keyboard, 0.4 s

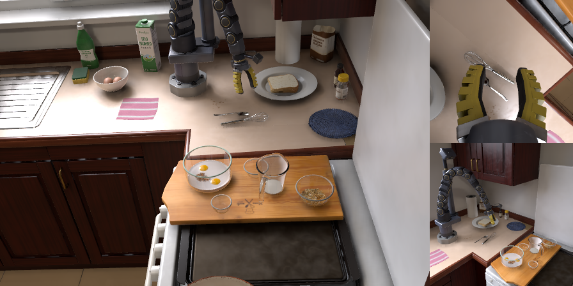R 50 825 1337, 19 94 -27, -82 0 -57, 41. Camera 1929, -4 62 78, 100 7 0

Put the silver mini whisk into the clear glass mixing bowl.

> a18 f59 w14 k4 q16 l3 x5
